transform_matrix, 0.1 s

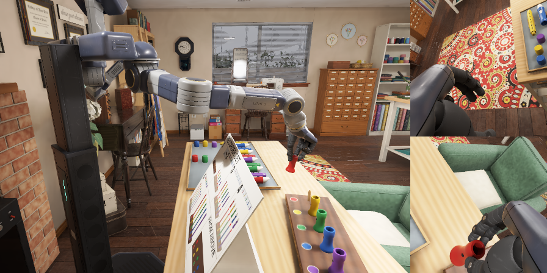R 402 -656 165, -6 14 -99, 96 -28 -10, 18, tips 15 28 124, 24 60 125, 6 61 126, -10 43 56, -22 42 51. L 442 249 332, 0 0 -100, -94 34 0, 50, tips 15 -15 124, 24 -79 125, 6 -79 125, -10 -40 66, -22 -39 59. Base. Camera -427 -1000 496, 69 66 -29, 69 -73 -1
right matrix: 0.289 0.956 -0.059 0.402 0.950 -0.279 0.139 -0.656 0.116 -0.096 -0.989 0.165; gripper: 0.018; thumb: 0.015 0.028 0.124; index: 0.024 0.060 0.125; middle: 0.006 0.061 0.126; ring: -0.010 0.043 0.056; little: -0.022 0.042 0.051
left matrix: -0.341 -0.940 0.002 0.442 -0.940 0.341 0.001 0.249 -0.002 -0.001 -1.000 0.332; gripper: 0.050; thumb: 0.015 -0.015 0.124; index: 0.024 -0.079 0.125; middle: 0.006 -0.079 0.125; ring: -0.010 -0.040 0.066; little: -0.022 -0.039 0.059
base: 0.000 0.000 0.000

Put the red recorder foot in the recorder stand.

right matrix: 0.277 0.961 -0.008 0.392 0.960 -0.276 0.035 -0.704 0.032 -0.018 -0.999 0.155; gripper: 0.003; thumb: 0.017 0.045 0.119; index: 0.023 0.052 0.122; middle: 0.005 0.053 0.122; little: -0.022 0.042 0.050
left matrix: -0.341 -0.940 0.001 0.442 -0.940 0.341 0.002 0.249 -0.002 -0.001 -1.000 0.332; index: 0.024 -0.080 0.125; middle: 0.007 -0.079 0.125; little: -0.021 -0.039 0.059
